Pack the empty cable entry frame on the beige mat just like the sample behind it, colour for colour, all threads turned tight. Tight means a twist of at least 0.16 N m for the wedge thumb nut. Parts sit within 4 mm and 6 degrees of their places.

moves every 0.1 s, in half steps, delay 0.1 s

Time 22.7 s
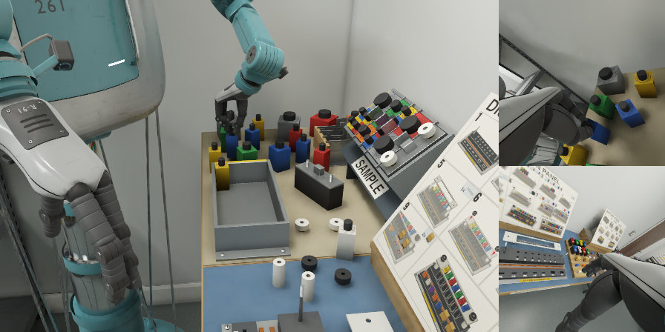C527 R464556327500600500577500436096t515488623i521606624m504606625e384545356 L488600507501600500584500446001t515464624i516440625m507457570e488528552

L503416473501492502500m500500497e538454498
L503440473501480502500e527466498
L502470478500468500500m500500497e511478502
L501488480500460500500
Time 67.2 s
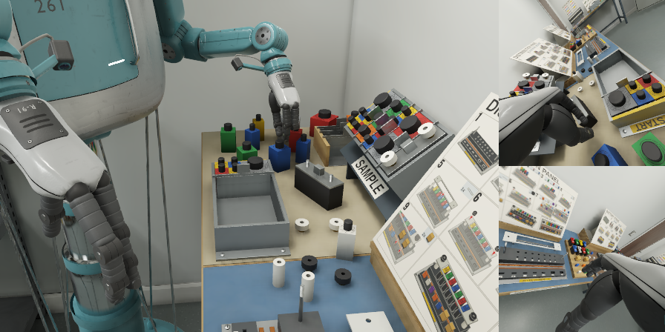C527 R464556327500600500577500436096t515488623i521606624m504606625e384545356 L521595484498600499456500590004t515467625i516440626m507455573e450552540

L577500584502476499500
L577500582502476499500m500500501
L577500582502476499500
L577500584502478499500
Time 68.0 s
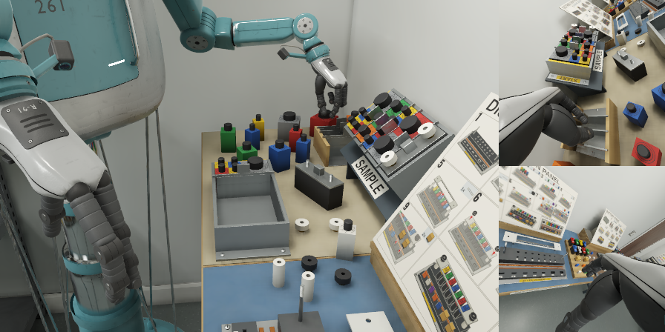C527 R464556327500600500577500436096t515488623i521606624m504606625e384545356 L553595520499600499428500570004t515467625i516440626m507456574e467547544

L575500585502476499500
L574502581502478499500
L563510568502482499500
L547520550502486499500
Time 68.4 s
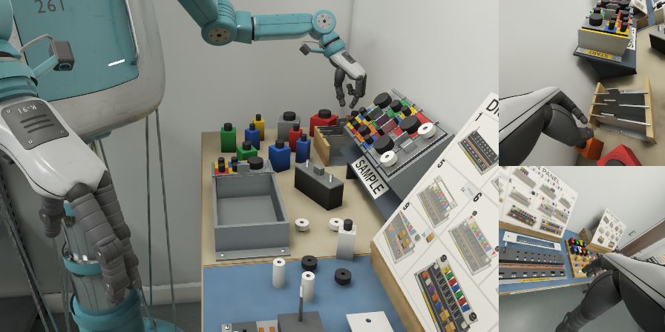C527 R464556327500600500577500436096t515488623i521606624m504606625e384545356 L569595537499600499417500556004t515467625i516440626m507456574e481541543

L525516527
L508508510502496499500
L501502502
hold
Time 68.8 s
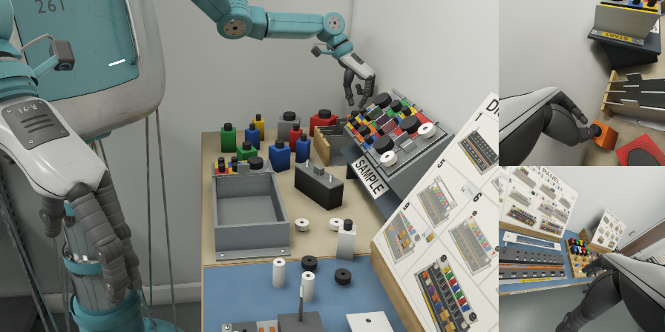C527 R464556327500600500577500436096t515488623i521606624m504606625e384545356 L575598544499600499414500550004t515467625i516440626m507456574e489538541

hold
hold
L499504498t500504500i499495500
L499508498t500510500i499490500
L499510498
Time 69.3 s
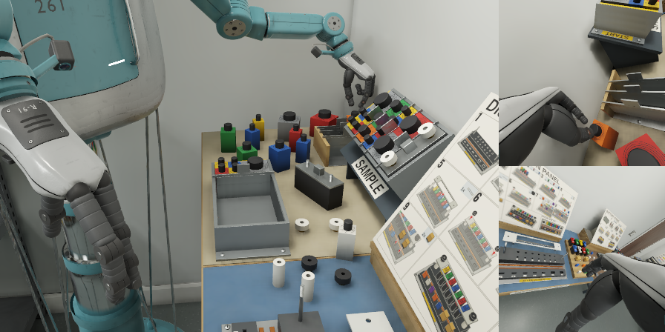C527 R464556327500600500577500436096t515488623i521606624m504606625e384545356 L575598544500600499414500550004t515467625i516439626m507456574e489538541

L500510500
L500510500502500499500
L499512498
L499522498
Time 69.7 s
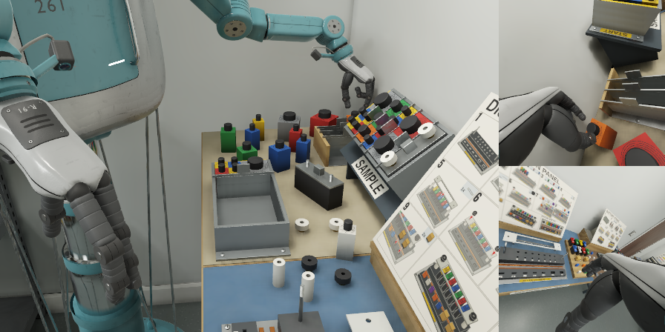C527 R464556327500600500577500436096t515488623i521606624m504606625e384545356 L575600544500600500414500550018t515476625i515430626m507456574e489538541

L500530500
L500522500
hold
hold
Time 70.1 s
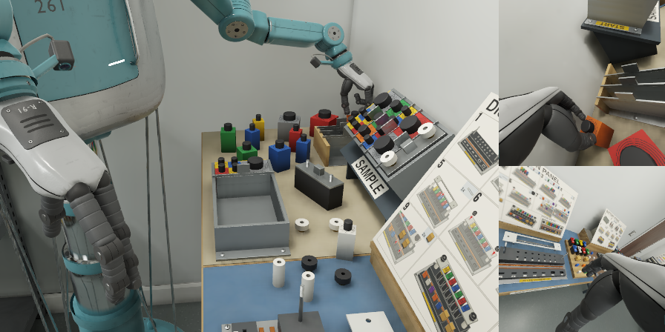C527 R464556327500600500577500436096t515488623i521606624m504606625e384545356 L575605544500600500414500550018t515476625i515430626m507456574e490539539

hold
Lt500493500i500507500
hold
Lt500493500i500507500
Lt500494500i501507500
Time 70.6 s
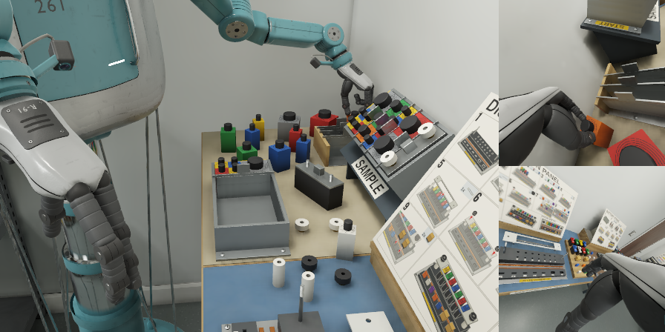C527 R464556327500600500577500436096t515488623i521606624m504606625e384545356 L575605544500600500414500550010t515471625i515436626m507456574e490539539

Lt500498499i500503499
Lt501491497i502510497m500500499
Lt502484494i503516494m500500497
Lt502479493i503520493
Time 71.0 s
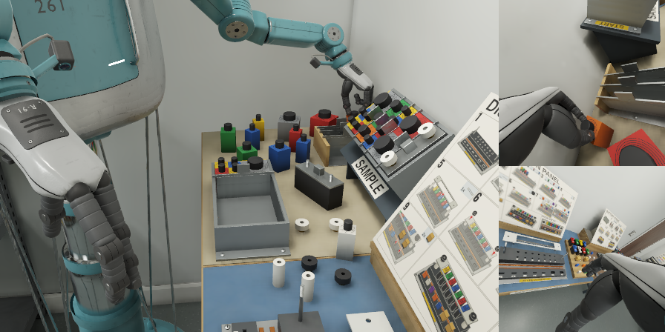C527 R464556327500600500577500436096t515488623i521606624m504606625e384545356 L575605544500600500414500550008t515470624i516438626m507456573e490539539

L499484498m500500497
L497456499m500500497
L491428493m500500497
L479408480m500500497
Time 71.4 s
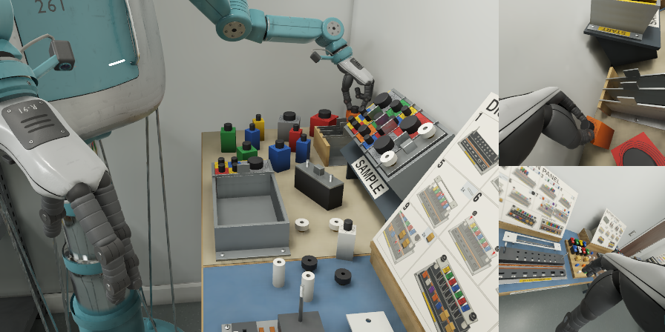C527 R464556327500600500577500436096t515488623i521606624m504606625e384545356 L575597543500600501414500550007t515469624i515439626m507456570e487539542

L467414465500508500500
L459432454498522501500m500500497
L449454445498532501500
L440472433498538501500
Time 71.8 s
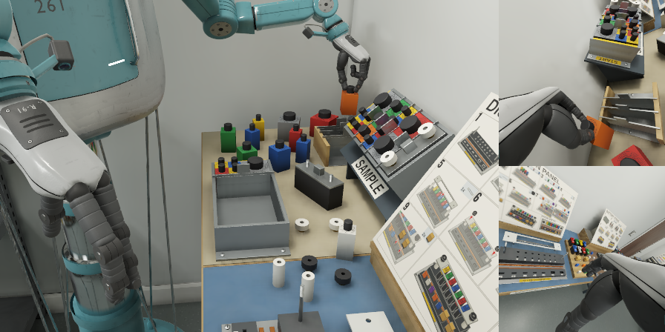C527 R464556327500600500577500436096t515488623i521606624m504606625e384545356 L568583536500600501419500559007t515469624i515439626m507456567e480539547

L431486426498538501500m500500497
L427494421498538501500
L424500420498538501500
L426502419498538501500
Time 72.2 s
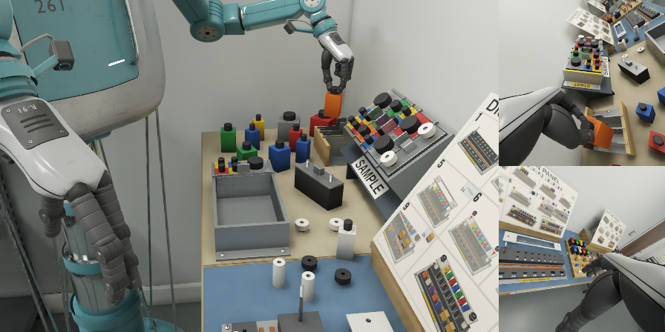C527 R464556327500600500577500436096t515488623i521606624m504606625e384545356 L551580518500600501440500580007t515469624i515439626m507456564e469542549

L425502417498536501500
L423500418500536500500
L424500420500536500500
L427500421498536501500e484512493
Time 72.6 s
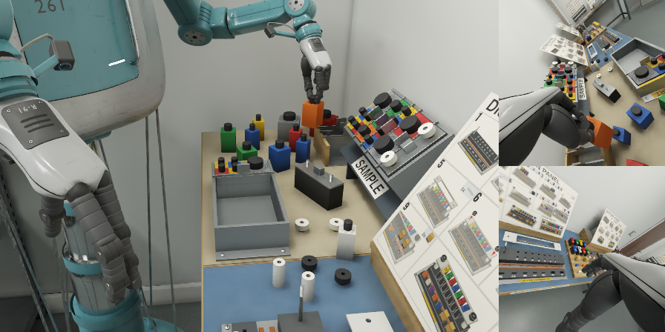C527 R464556327500600500577500436096t515488623i521606624m504606625e384545356 L535580501501600501463499593007t515469624i515439626m507456564e463544549

L426500419499536503500e489512489
L426500419499536503500
L426498419498536501500
L424500420498536501500
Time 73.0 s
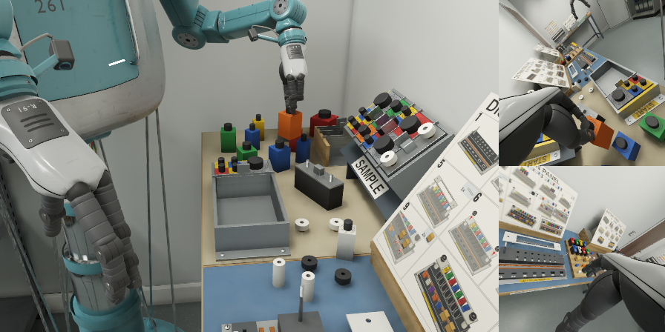C527 R464556327500600500577500436096t515488623i521606624m504606625e384545356 L522580486500600501485499599007t515469624i515439626m507456564e462545547

L425498422498536501500
L427500421498536501500
L427500421498536501500e521518471
L426498419500536500500e524522461
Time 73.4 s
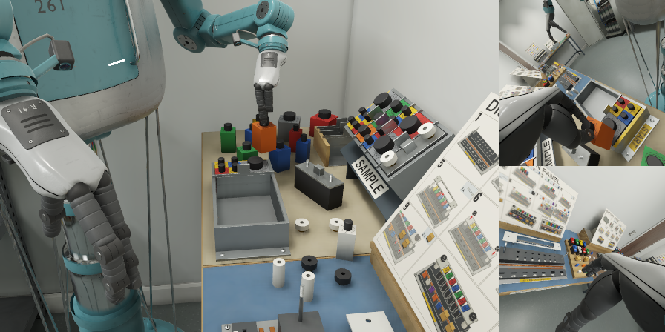C527 R464556327500600500577500436096t515488623i521606624m504606625e384545356 L506581470501600500511500599007t515469624i515439626m507456564e464547545

L424498420501536502500e528524455
L425500422499536503500e527524449
L440512438498528501500
L467534464498516501500
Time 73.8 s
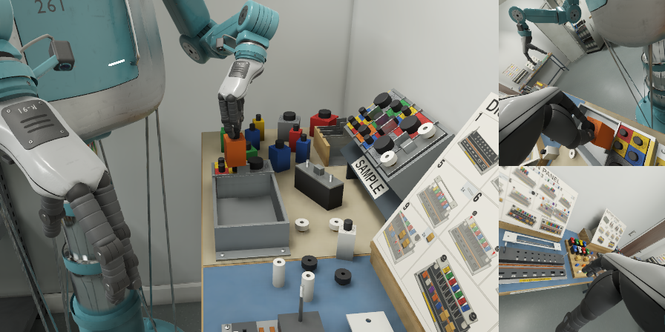C527 R464556327500600500577500436096t515488623i521606624m504606625e384545356 L489581452500600500538500592007t515469624i515439626m507456564e470553533

L488538485
L497522497
L500506500500500500500
hold
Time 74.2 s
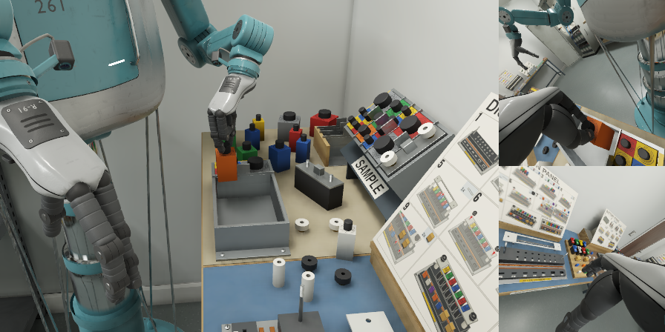C527 R464556327500600500577500436096t515488623i521606624m504606625e384545356 L487587450500600500541500591007t515469624i515439626m507456564e468554532

hold
hold
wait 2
L501502504496506501500
L502506506494508502500
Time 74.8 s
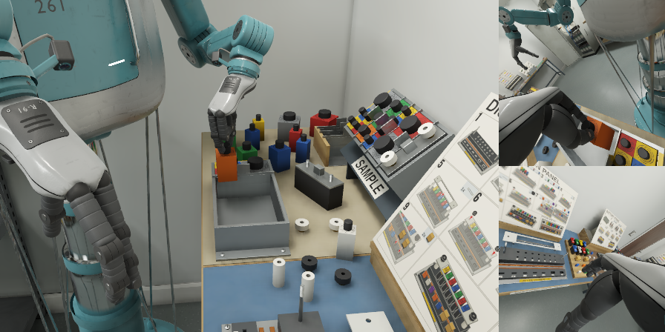C527 R464556327500600500577500436096t515488623i521606624m504606625e384545356 L487587450500600500541500591007t515469624i515439626m507456564e469554532

L502510506496506501500
L499514503
L496516501
L496518501
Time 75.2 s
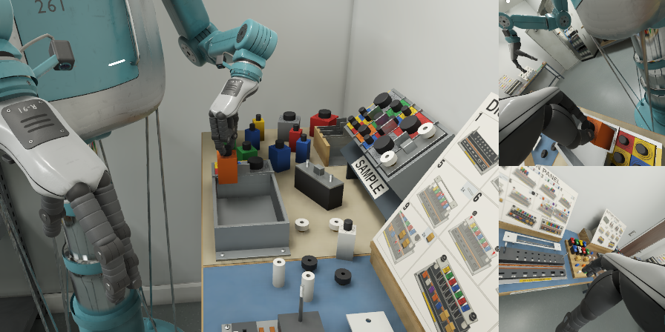C527 R464556327500600500577500436096t515488623i521606624m504606625e384545356 L488589451499600498544503590007t515469624i515439626m507456564e468553533

L500524500501500502500
L502530499503500503500
L500538500503500503500
L497542503503500503500e488508492
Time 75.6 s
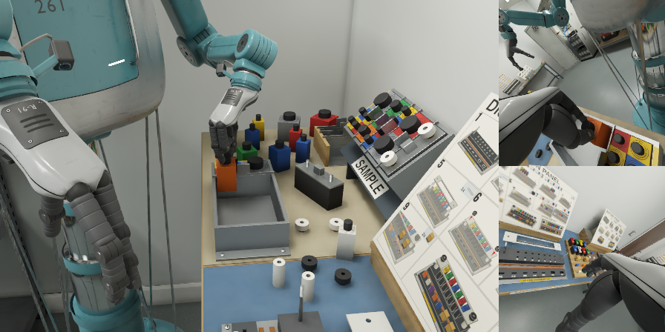C527 R464556327500600500577500436096t515488623i521606624m504606625e384545356 L487595451497600499545502590007t515469624i515439626m507456564e467554533

L498538505
L497530503501500502500
L498522501
L500514500
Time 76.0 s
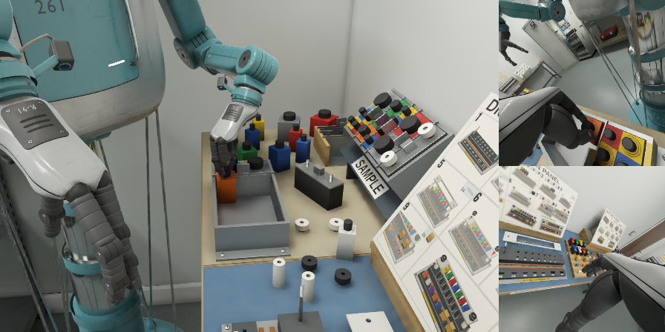C527 R464556327500600500577500436096t515488623i521606624m504606625e384545356 L487602452496600500545502590007t515469624i515439626m507456564e465555532

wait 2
L500500500
hold
Lt502485496i502515495
Lt501495499i501505499
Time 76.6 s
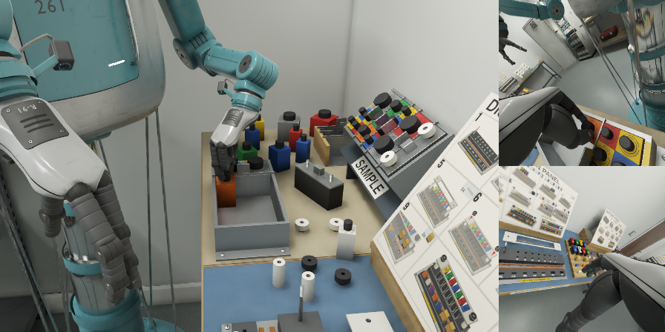C527 R464556327500600500577500436096t515488623i521606624m504606625e384545356 L487604452496600500545502590007t515469624i515439626m507456564e465555532

Lt500501500i500499500
Lt500501500i500499500
Lt500502500i500498500
Lt500502500i500498500
Lt500503500i500497500
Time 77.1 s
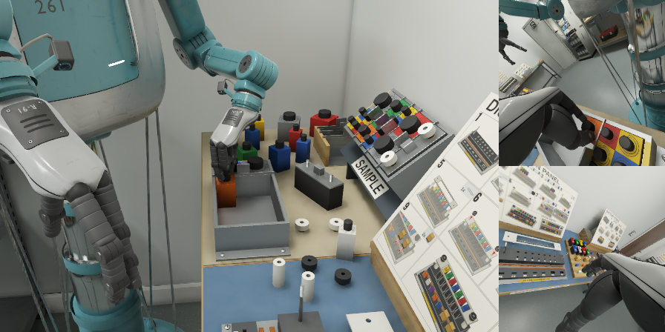C527 R464556327500600500577500436096t515488623i521606624m504606625e384545356 L487604452496600500545502590011t515472625i515436626m507456564e465555532

hold
Lt500501500i500498500m500500502
Lt500499500m500500506
L501496502m500502507
L502478510500502500500m499501507
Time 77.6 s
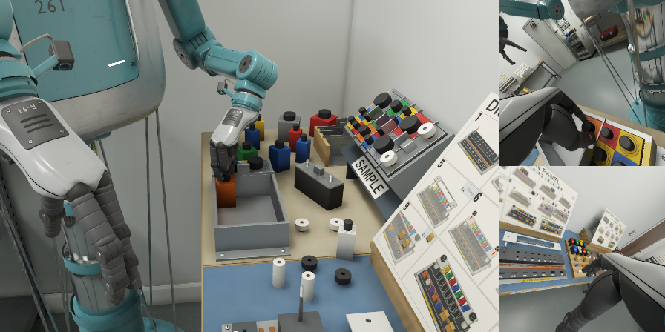C527 R464556327500600500577500436096t515488623i521606624m504606625e384545356 L487604452496600500545502590014t515474625i515433626m507456566e465555532

L507460525500504500500m499500505
L516468558499506498500m500500502
L523488588501510497500m500500502e500460562
L526500601500512496500m500500502e495454564
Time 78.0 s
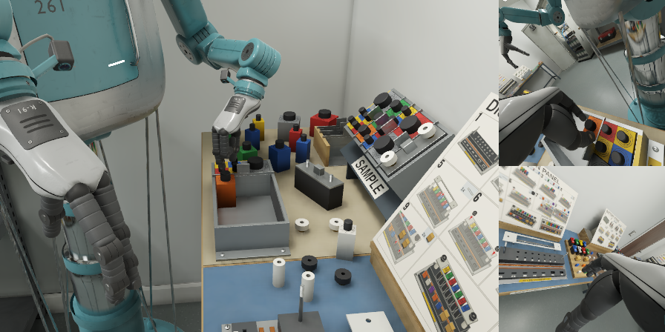C527 R464556327500600500577500436096t515488623i521606624m504606625e384545356 L489598460497600500548502588013t515473625i515433626m506457573e467549541

L529502603499514496500e494452562
L528500601499514498500m500499501e494452556
L528500596501512497500
L522500579501510497500
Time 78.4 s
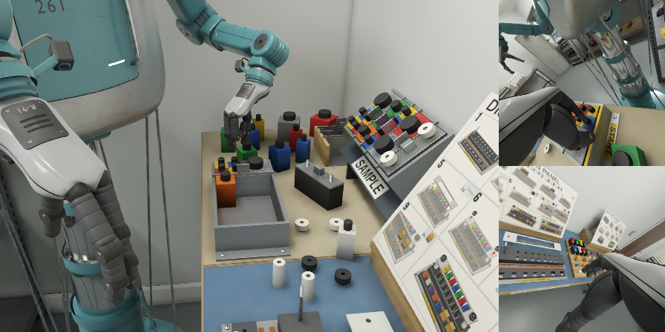C527 R464556327500600500577500436096t515488623i521606624m504606625e384545356 L494598479499600499555501583013t515473625i515433626m506457574e465542550

L516500558501506497500
L508502531502504499500
hold
L501500502
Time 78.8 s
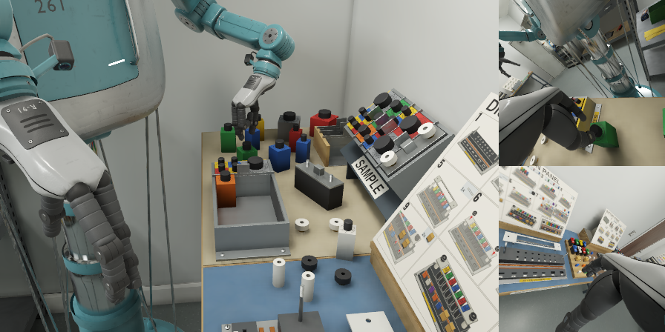C527 R464556327500600500577500436096t515488623i521606624m504606625e384545356 L498598492500600500559500581013t515473625i515433626m506456574e464536556

hold
L500500500
hold
hold
Le488514492
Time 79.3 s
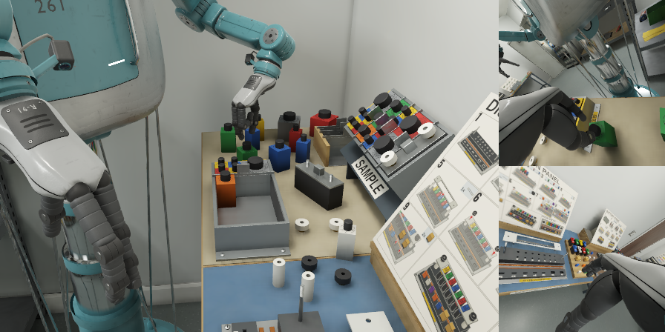C527 R464556327500600500577500436096t515488623i521606624m504606625e384545356 L498598492500600500560500580013t515473625i515433626m506456574e465536556

Le472534477
Le462548461
Le460552453
Le464550450
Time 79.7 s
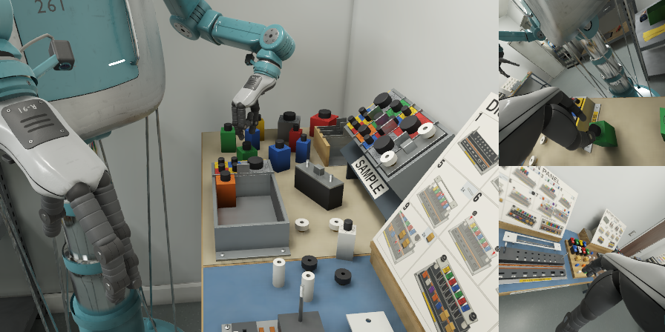C527 R464556327500600500577500436096t515488623i521606624m504606625e384545356 L498598492500600500560500580013t515473625i515433626m506456574e460542551

Le467548446
Le474538448
hold
hold
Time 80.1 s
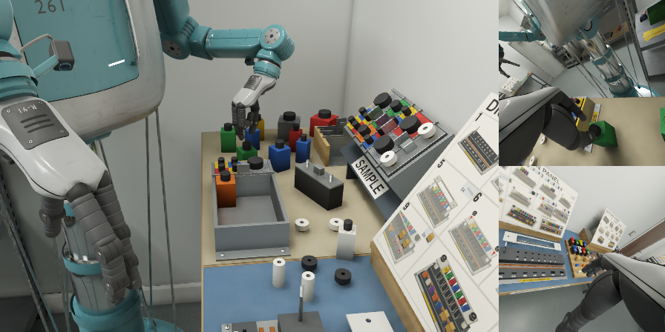C527 R464556327500600500577500436096t515488623i521606624m504606625e384544356 L498598492500600500559500580013t515473625i515433626m506456574e452552540

hold
hold
hold
L500506500t500503500i500497500
L500512500e501496508
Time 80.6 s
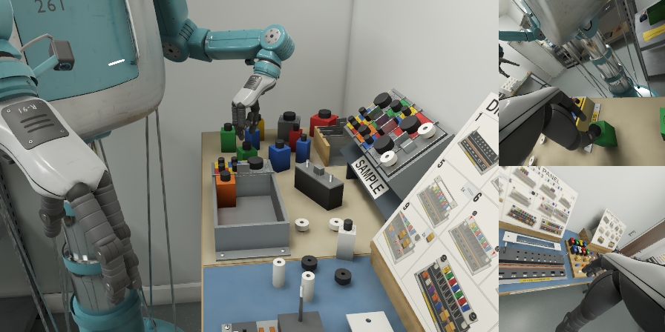C527 R464556327500600500577500436096t515488623i521606624m504606625e384545356 L498598492500600500560500580013t515473625i515433626m506456574e453552540

L500514500t500503500e503494514
L500516500500498500500e504492511
L502524499e501496504
L500530500
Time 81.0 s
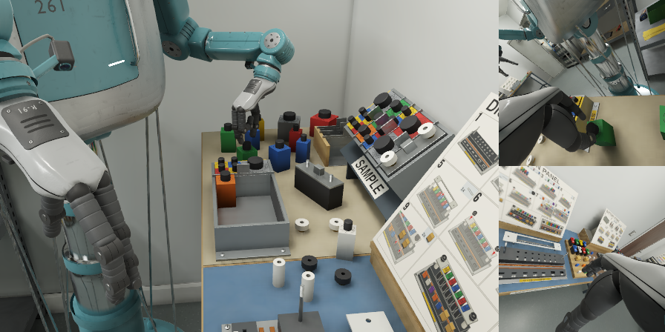C527 R464556327500600500577500436096t515488623i521606624m504606625e384544356 L498601492500600500559500581018t515476625i515430626m506456575e453551541

L500522500
hold
hold
hold
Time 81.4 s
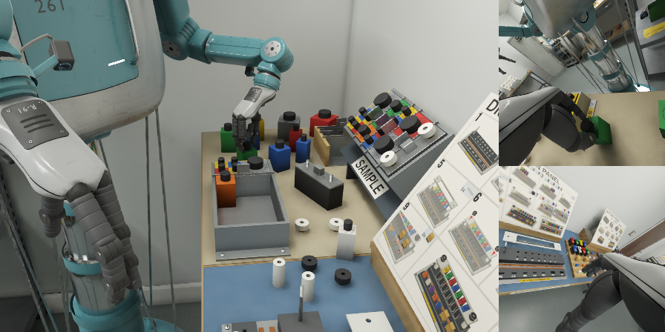C527 R464556327500600500577500436096t515488623i521606624m504606625e384545356 L498605492500600500559500581018t515476625i515430626m506456575e453551541

Lt500494500i500507500
hold
Lt500494500i500507500
Lt500495500i500506500
Lt500495500i500502499
